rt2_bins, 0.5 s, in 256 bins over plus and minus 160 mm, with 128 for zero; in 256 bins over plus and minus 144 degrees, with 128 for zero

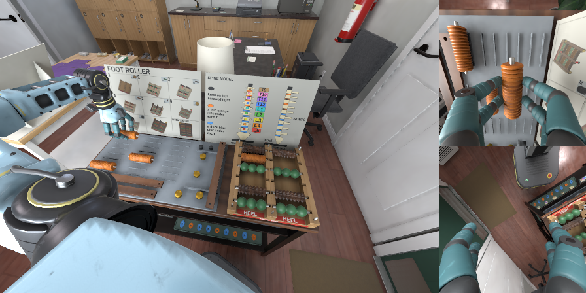R 316 -300 264, 0 0 -100, 16 99 0, 112, tips 19 -66 131, 19 66 131, -19 66 131, -19 -66 131. L 292 629 103, 0 0 -100, 92 40 0, 28, tips 19 21 131, 19 -23 131, -19 -22 131, -19 22 131. Base. Head 33 49. Camera 117 44 550, 55 36 -75, 55 -84 0

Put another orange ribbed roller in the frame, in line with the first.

0 128 128 128 128 128 128 0 128 128 128 128 128 128 128 128 128 128 128 128 168 39 128 128 128 128 226 128 128 128 128 128 128 128 128 128 128 128 128 128 128 128 128 128
